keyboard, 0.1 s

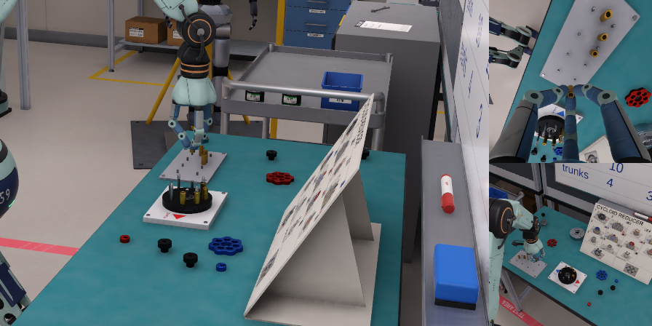R -87 574 1684, 0 100 0, 98 0 -17, 7, tips 0 -11 146, 11 6 146, -9 5 146. Base. Camera 656, 2 34 94, 100 -5 0

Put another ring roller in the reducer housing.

> d2 r3 s28 e4 x7 index -2 -1 -2 middle 1 -1 -2
